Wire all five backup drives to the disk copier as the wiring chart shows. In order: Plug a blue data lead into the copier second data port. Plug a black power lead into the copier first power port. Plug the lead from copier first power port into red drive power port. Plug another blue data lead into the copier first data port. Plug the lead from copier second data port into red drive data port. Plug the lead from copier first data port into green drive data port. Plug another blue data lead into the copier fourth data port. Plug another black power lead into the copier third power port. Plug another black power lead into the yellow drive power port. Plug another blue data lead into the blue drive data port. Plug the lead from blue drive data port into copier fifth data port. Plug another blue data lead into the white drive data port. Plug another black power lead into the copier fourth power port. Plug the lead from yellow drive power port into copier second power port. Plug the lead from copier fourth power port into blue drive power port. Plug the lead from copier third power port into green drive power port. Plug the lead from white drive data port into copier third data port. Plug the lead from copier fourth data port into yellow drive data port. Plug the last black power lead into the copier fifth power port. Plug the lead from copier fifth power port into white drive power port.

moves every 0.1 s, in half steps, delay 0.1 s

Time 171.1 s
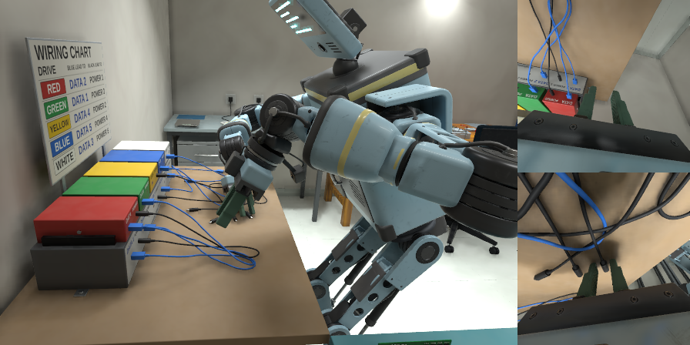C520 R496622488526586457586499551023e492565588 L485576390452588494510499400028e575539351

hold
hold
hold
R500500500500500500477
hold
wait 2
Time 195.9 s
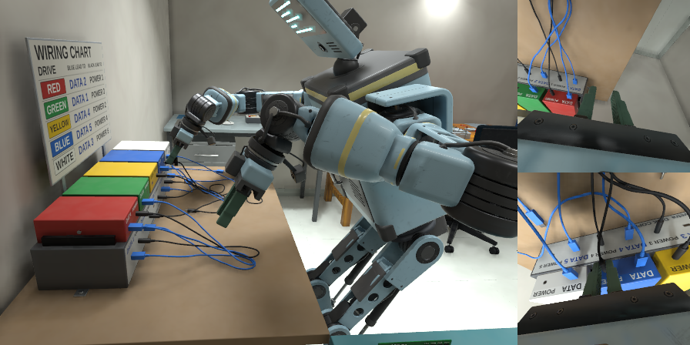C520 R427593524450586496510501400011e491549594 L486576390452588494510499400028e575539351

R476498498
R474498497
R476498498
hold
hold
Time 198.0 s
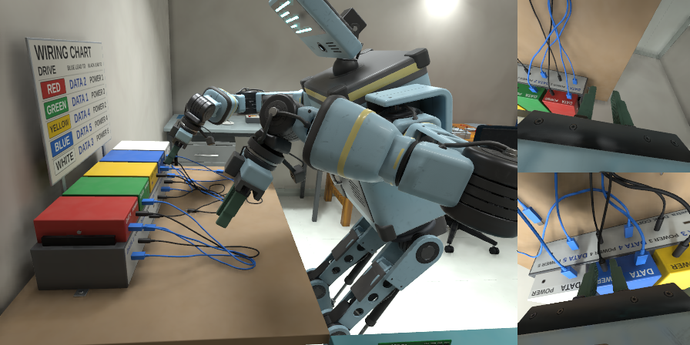C520 R426593523449586495510500400023e491549594 L485576390452588494510499400028e575539351

R518478502
R537470490500502500500
R558474468500504500497
R572484445500506498500
R575496433500508498500e481496454
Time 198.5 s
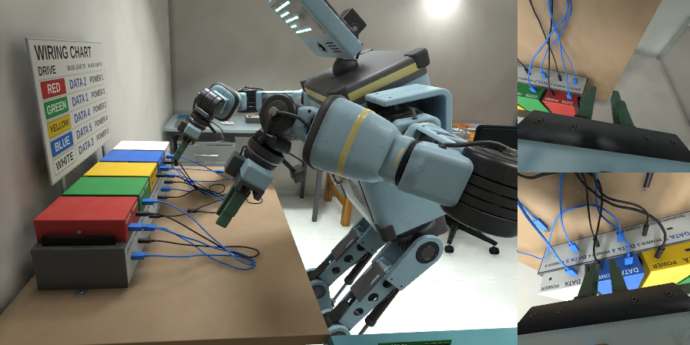C520 R436588519449586496508500400020e491548595 L485576390452588494510499400028e575539351

R573510429500508498500e480500444
R573520429500508498500
R571528431500508498500
R569530433500508498500
R558526443500506498500
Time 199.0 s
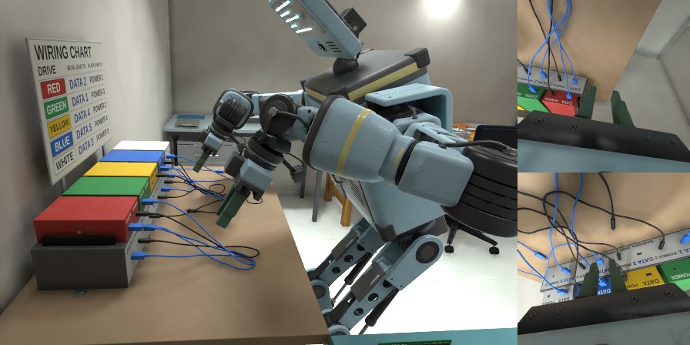C520 R456592500450586500500500400020e486550579 L485576390452588494510499400028e575539351

R542520460500504498500
R524512476
R509506491
hold
R500500500500500500500
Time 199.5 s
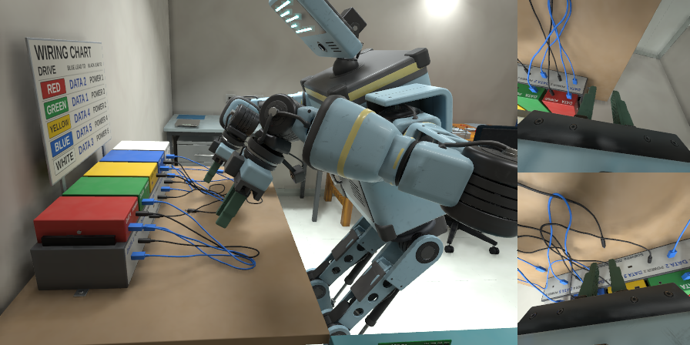C520 R464595492450587502497500400020e485554568 L485576390452588494510499400028e575539351

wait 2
R490514499500502500500e500502500
R480532500e500506500
R472550501500504500500
R464560500500506500500
R462566498500506500500
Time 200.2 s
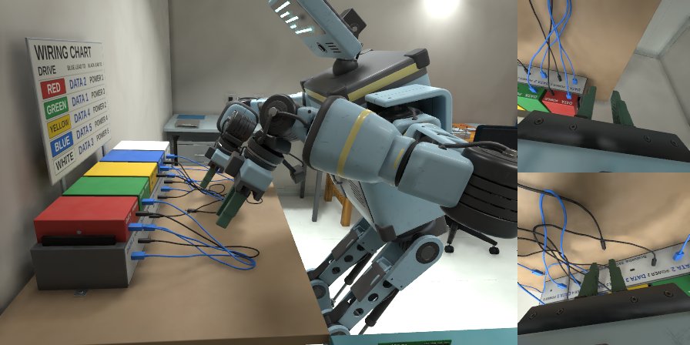C520 R460602492450587503495501400020e485556568 L485576390452588494510499400028e575539351

R462566498500504500500
R470552499498504500500
R480536502e502510496
R490518501
R496504500500500500500
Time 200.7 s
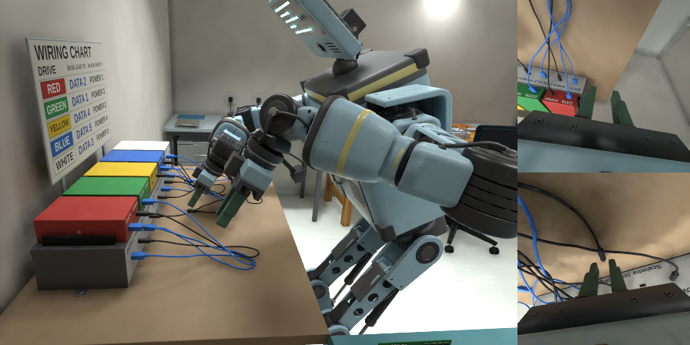C520 R451617492451587505491500400020e487563567 L485576390452588494510499400028e575539351

hold
hold
hold
R502502500
R504506500
R506510501
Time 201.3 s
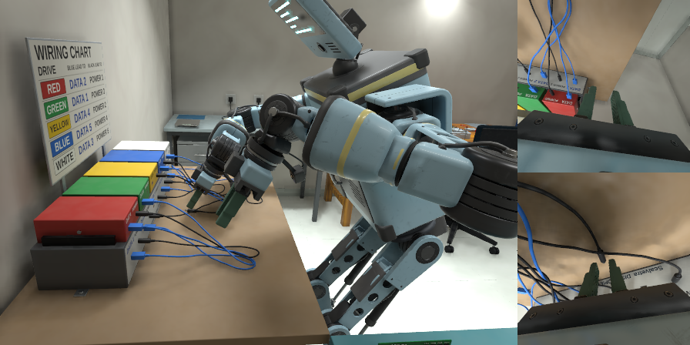C520 R451618492451587505491500400020e486563566 L485576390452588494510499400028e575539351

R506510501
R504510500
R500510500
R498510500
R498512500
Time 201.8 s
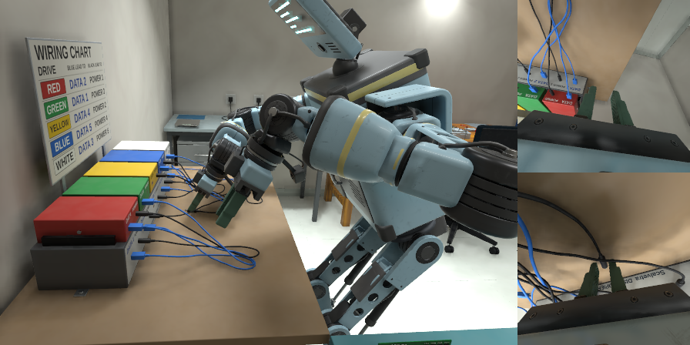C520 R452620492451587505491500400020e487564566 L485576390452588494510499400028e575539351

R500512500
R500512500
R500510500
R500500500
hold
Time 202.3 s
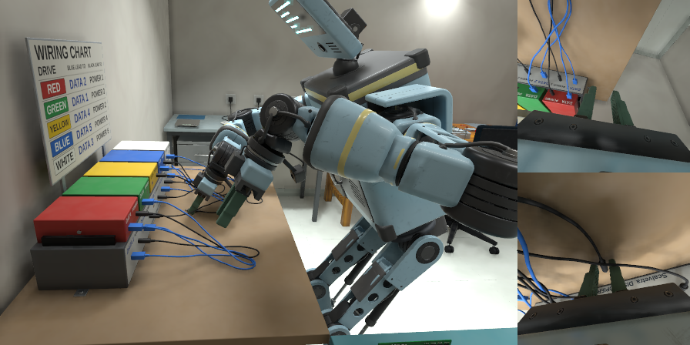C520 R452622492450587505491500400020e487566566 L485576390452588494510499400028e575539351

hold
hold
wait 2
R500500500500500500480
hold
hold
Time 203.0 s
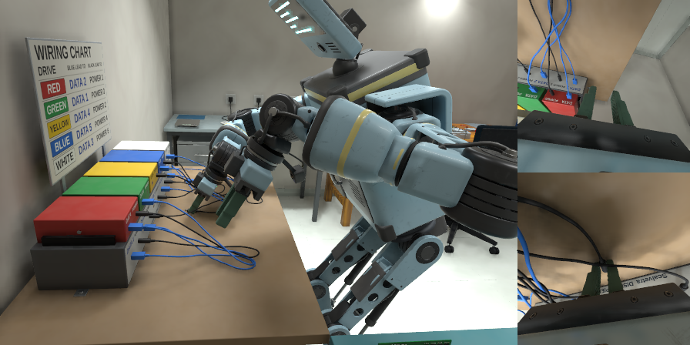C520 R452622492451587505491500400011e487566566 L485576390452588494510499400028e575539351

hold
R500498500
R510482501
R520464498
R532444497
R541430496
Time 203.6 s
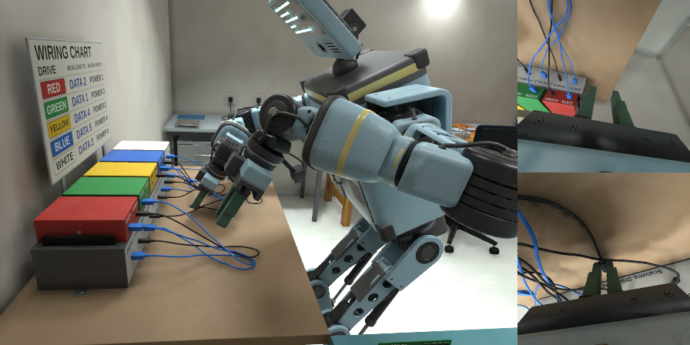C520 R455617492451587505491500400011e487564567 L485576390452588494510499400028e575539351

R542424498502500500500e490464495
R539426494502498500500e489462489
R517436474500496500500e490466475
R489450453500492500500
R459466432500488500500
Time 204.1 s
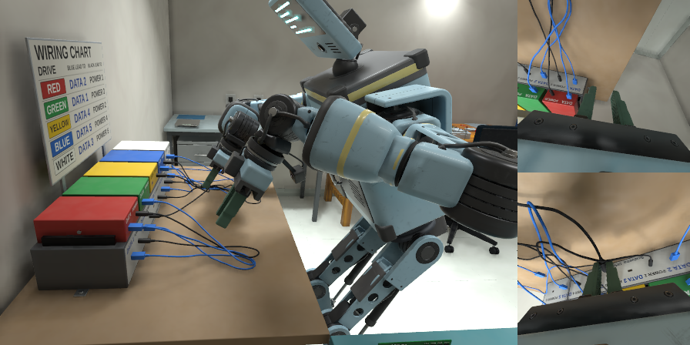C520 R463598487450587504493500400011e485556564 L485576390452588494510499400028e575539351

R440482420500486500500
R432486417500484500500
R432486419498484502500
R435490429498486502500
R439496446500490502500e509484447
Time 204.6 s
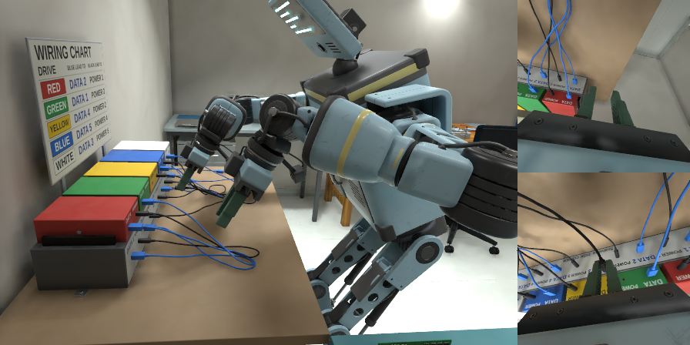C520 R448593469451587498505501400011e485551547 L485576390452588494510499400028e575539351

R449500467500494502500e508486463
R459504484
R477504494
hold
hold
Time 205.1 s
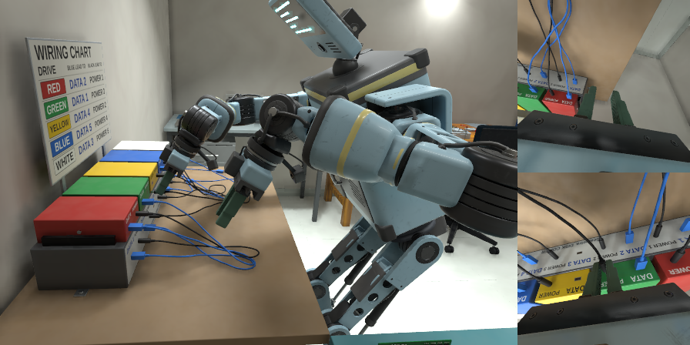C520 R436593460451587496510501400011e487548537 L485576390452588494510499400028e575539351

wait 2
R498502500
R494500497
R490500497
R488500497
R490500497
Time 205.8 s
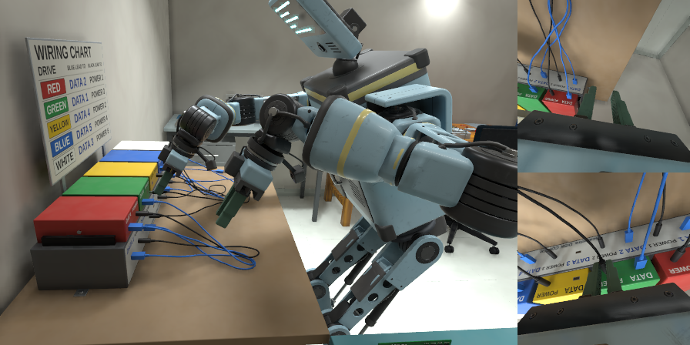C520 R435593460451587496510501400011e487548536 L485576390452588494510499400028e575539351

R490500499
R486500499
R484500498
R482500498
R480500498
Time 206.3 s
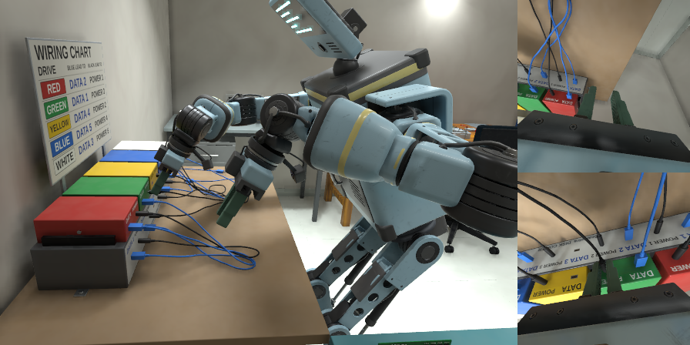C520 R434593460452587496510501400011e487548535 L486576390452588494510499400028e575539351

R476500498
R476500498
R478500498
hold
hold
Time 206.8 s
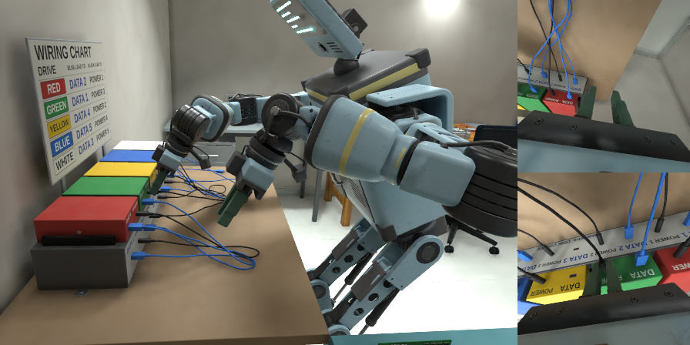C520 R432593460452588496510501400011e488548533 L486575390452587494510499400028e575539351

R488500499
R498500502
R500500500
R500500500
hold
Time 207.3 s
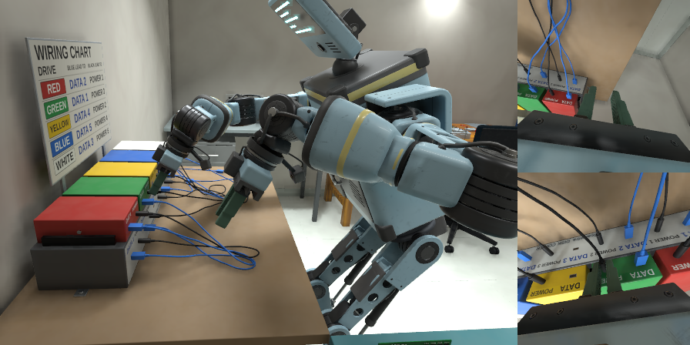C520 R432593460451587496510501400011e487548535 L485576390452588494510499400028e575539351

hold
R500500500500498500512
hold
hold
hold
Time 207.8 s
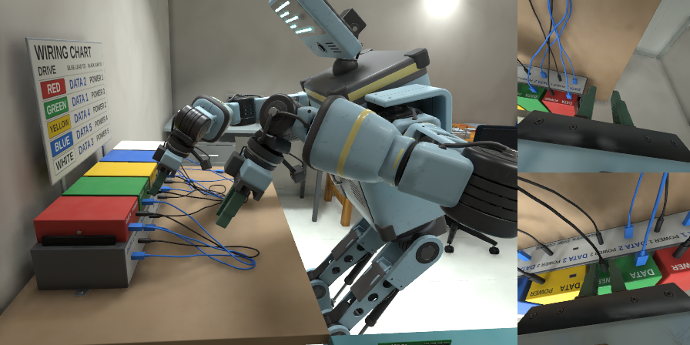C520 R432593460451587495511500401023e487548535 L485576390452588494510499400028e575539351

R502498500
R510486503
R521474508500500500505
R529470535e485484547
R530476565500498500500
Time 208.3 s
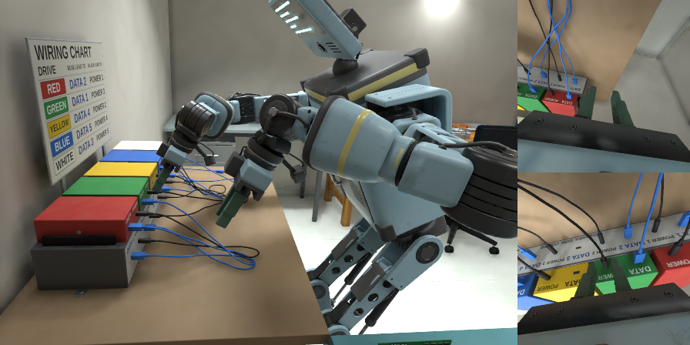C520 R436590461451587495511500401028e487548537 L485576390452588494510499400028e575539351

R523488589
R518498598500496500500
R516502602500496500500
R516504602500496500500e505504609
R516506602e512500606
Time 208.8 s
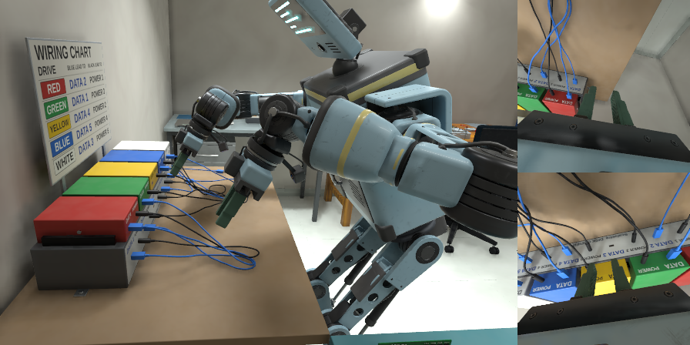C520 R441587483450586493513500401028e483548562 L485576390452588494510499400028e575539351

R516504602500496498500e518502602
R516504602e526506601
R516502600500496500500e533502596
R516504600e540500599
R516504600502496498500
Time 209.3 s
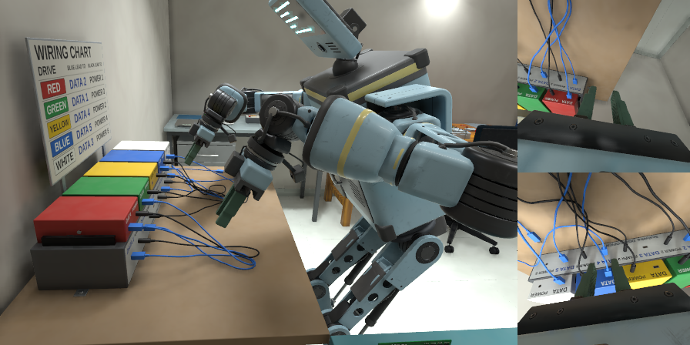C520 R445588513451586491517500402028e489549591 L485576390452588494510499400028e575539351

R514504600
R514506600500496500500
R516510598500496500500
R516516596500496500500e571492577
R513522592
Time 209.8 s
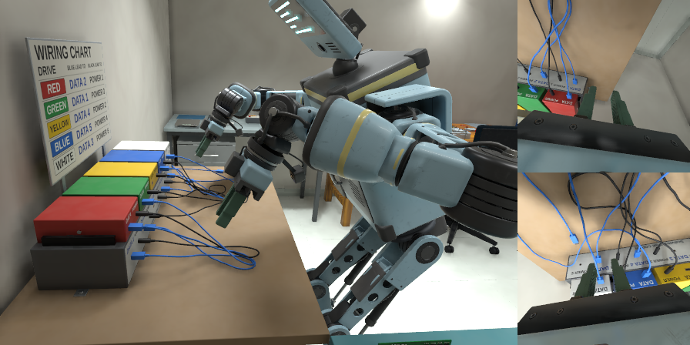C520 R449590540451587489521500402028e505549615 L485576390452588494510499400028e575539351

R512526586500498500500
R510522565
R508514543500498500500
R504508520
hold
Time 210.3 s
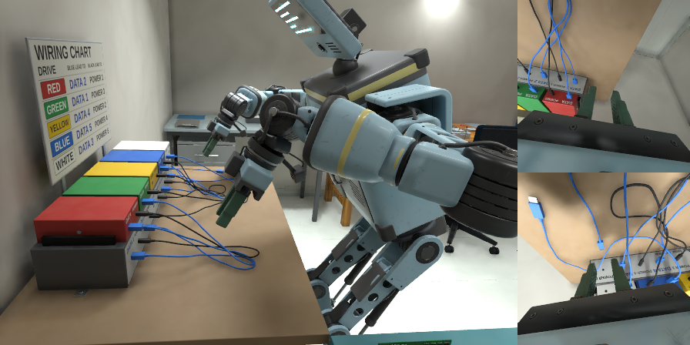C520 R452595558451586488523500403028e521548630 L485576390452588494510499400028e575539351

hold
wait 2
R490514499500502498500
R480530498500504498500
R470550495500506500500
R462562494500506500500
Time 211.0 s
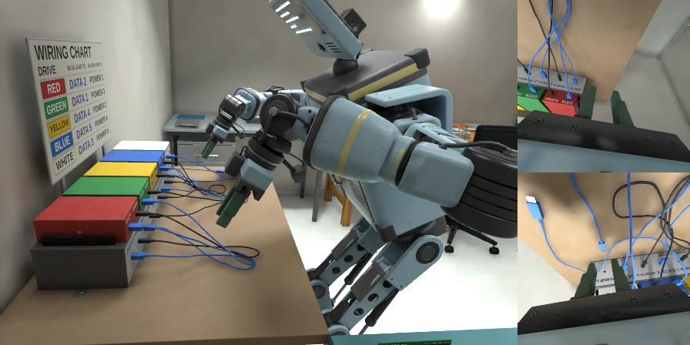C520 R450599558452587489522500402028e520549629 L485576390452588494510499400028e575539351

R458566494500508500500
R460564494502508500500e471522473
R468552495502506500500
R476534496500504500500
R490518499
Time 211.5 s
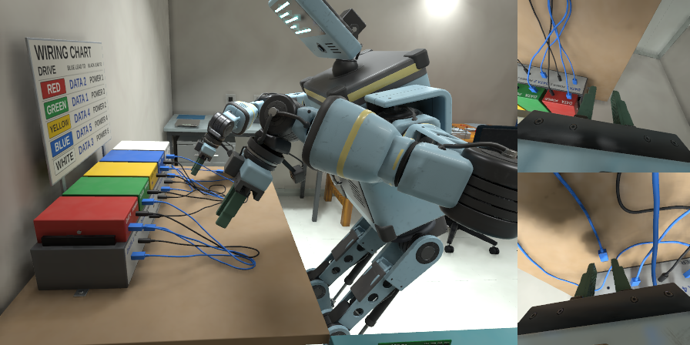C520 R441614557452587493516501401028e513556622 L485576390452588494510499400028e575539351

hold
hold
R500500498
hold
hold
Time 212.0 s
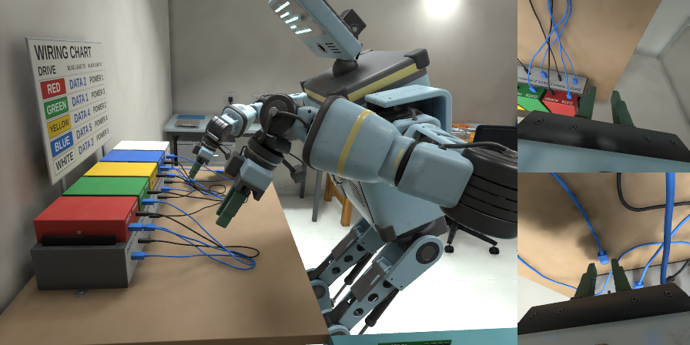C520 R439618557451587493514501401028e512557621 L485576390452588494510499400028e575539351

hold
R500506500
R498514498500502500500
R496520498
R496520500
R496514502
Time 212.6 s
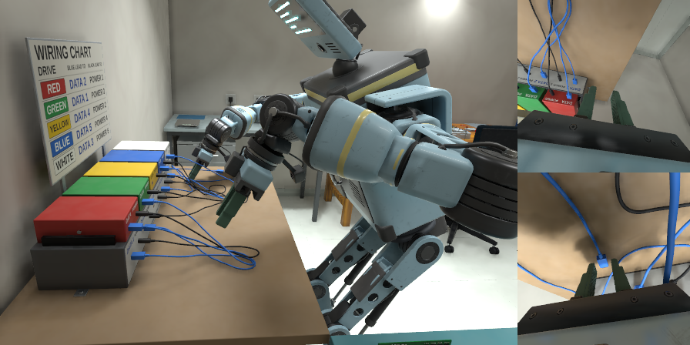C520 R438620556451587494514500401028e512559620 L485576390452588494510499400028e575539351

R498508500
hold
R500502500
R500500500500500500472
hold
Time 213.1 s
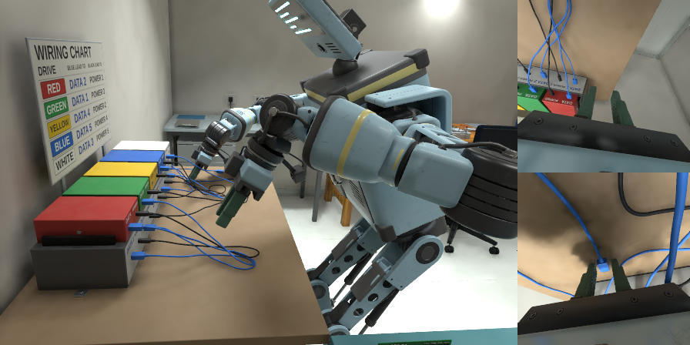C520 R438622556451587494513501401028e512559620 L485576390452588494510499400028e575539351

R500500500
hold
R502498500
R512482501
R522464504
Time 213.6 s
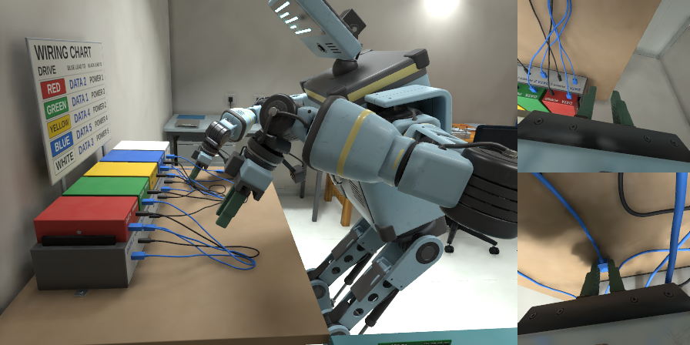C520 R438622556451587494514501401016e512559620 L485576390452588494510499400028e575539351

R532444505
R540430506
R546422507
R544424502500500500500e520464522
R532430479e496470502
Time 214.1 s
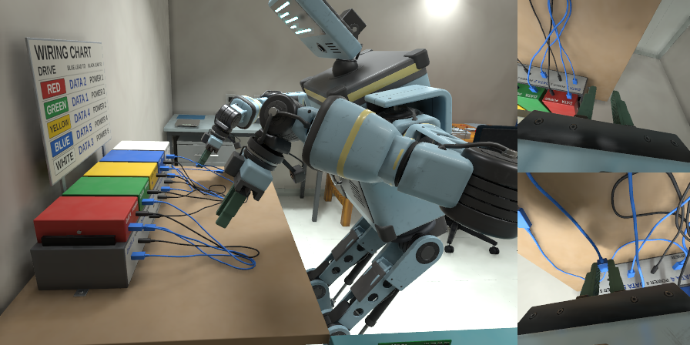C520 R448604558451587494513500401016e517553626 L485576390452588494510499400028e575539351

R517438451
R502452424
R489464404500502500500
R484476396e422500418
R483486394e427498410
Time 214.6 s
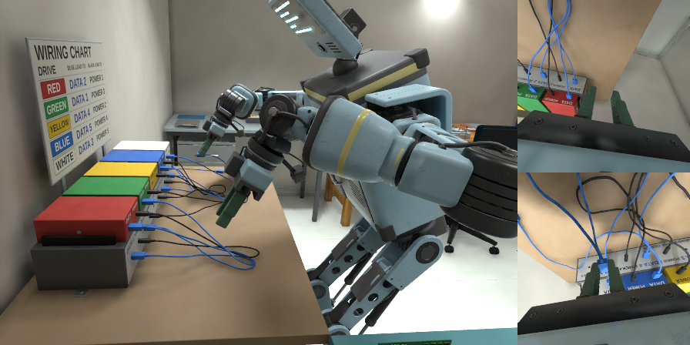C520 R450590539451587494513500401016e507550618 L485576390452588494510499400028e575539351

R483490392500502502500e435502407
R483494392e442502400
R483494392e450498397
R483494394500502500500e458496395
R483492392e466496394
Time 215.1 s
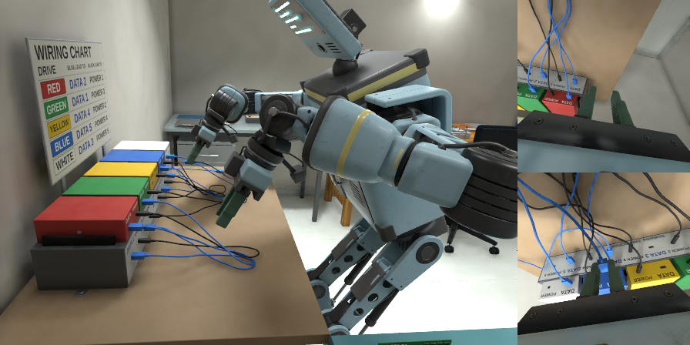C520 R446588510451587495511501401016e490549591 L485576390452588494510499400028e575539351

R483496392e474496395
R483506394e484502398
R484524402498502500500e492508403
R488556422e500524424
R491582449e505540446
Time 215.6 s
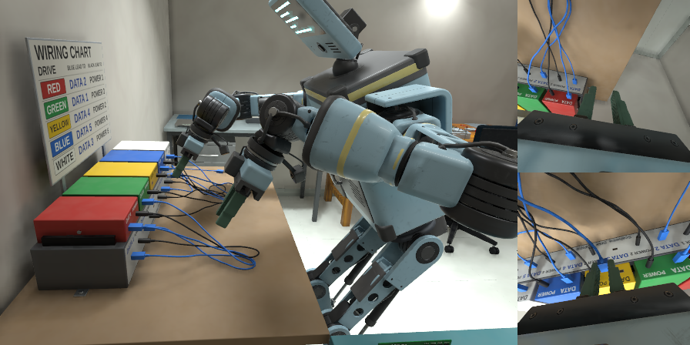C520 R441591482451587496509500400016e483549563 L485576390452588494510499400028e575539351

R489588473e509544471
R485580488e510542485
R476554496e505522488
R470528495e503510486
R478508498
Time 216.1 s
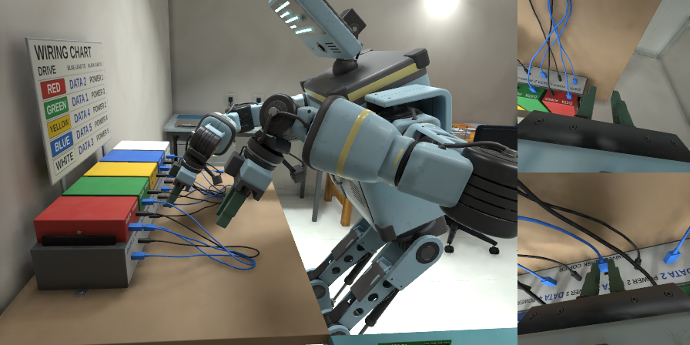C520 R437610476451587496510500400016e485559554 L485576390452588494510499400028e575539351

hold
hold
hold
hold
R498502500
R494502501
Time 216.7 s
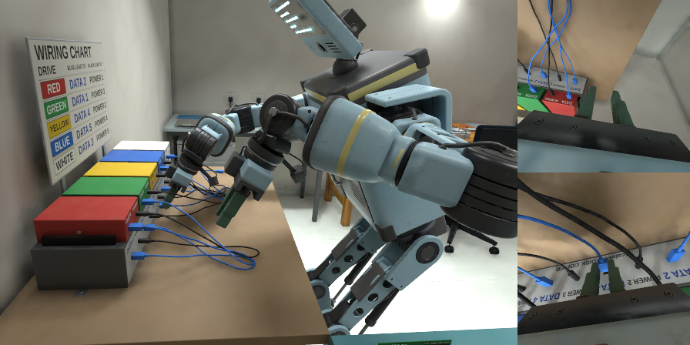C520 R435611476451587495510500400016e486559553 L485576390452588494510499400028e575539351

R490502499
R490500499
R490500499
R488500499
R488502499
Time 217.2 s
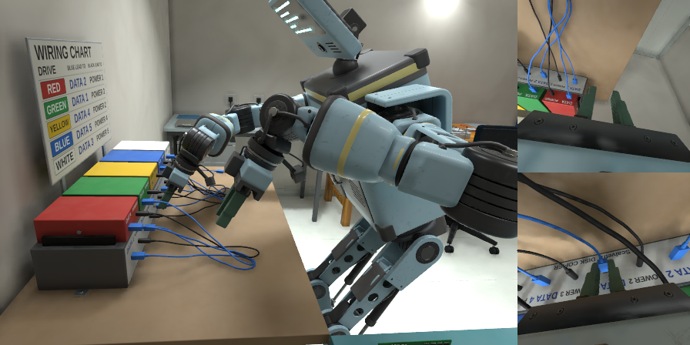C520 R433611476451587495510500400016e486559552 L485576390452588494510499400028e575539351

R486502499
R484502500
R480502500
R478502500
R476502500
